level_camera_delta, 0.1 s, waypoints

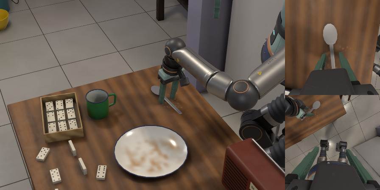R 244 719 1411, 0 100 0, 18 0 98, 80. L 73 993 1271, -9 99 14, 85 0 52, 36. Camera 1007, -1 61 79, 100 1 0

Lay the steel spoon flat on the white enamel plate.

R500500500 L500500500500499500464
